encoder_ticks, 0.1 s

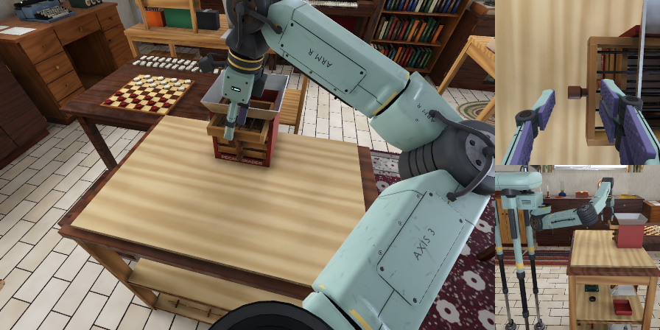R joints 39 101 -64 105 -70 99 -18, 661 162 214, 5 21 -98, 100 1 5, 52. Torso joints 586. Base. Camera 235 20 537, 68 17 -71, 25 -97 0
2488,3202,1324,3243,1251,3179,1846,52,586,0,0,2048

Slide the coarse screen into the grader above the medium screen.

2475,3271,1307,3300,1261,3204,1913,52,586,0,0,2048
